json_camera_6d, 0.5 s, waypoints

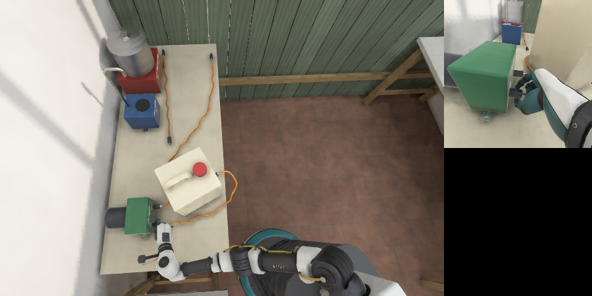R -318 386 1072, -52 8 85, 15 -97 18, 7, tips 9 39 122, 19 76 126, 6 45 62, -10 43 56, -22 42 51. Base. Camera 2021, 2 -36 -93
{"arm": {"position": [-0.318, 0.386, 1.072], "rotation": [-0.844, -0.218, -0.491, 0.145, -0.972, 0.183], "gripper": 0.007, "thumb": [0.009, 0.039, 0.122], "index": [0.019, 0.076, 0.126], "middle": [0.006, 0.045, 0.062], "ring": [-0.010, 0.043, 0.056], "little": [-0.022, 0.042, 0.051]}, "base": [0.000, 0.000, 0.000]}

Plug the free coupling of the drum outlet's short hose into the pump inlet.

{"arm": {"position": [-0.318, 0.386, 1.072], "rotation": [-0.844, -0.218, -0.490, 0.145, -0.972, 0.183], "gripper": 0.018, "thumb": [0.013, 0.025, 0.124], "index": [0.016, 0.071, 0.126], "middle": [0.006, 0.044, 0.068], "ring": [-0.010, 0.041, 0.061], "little": [-0.021, 0.040, 0.056]}, "base": [0.000, 0.000, 0.000]}
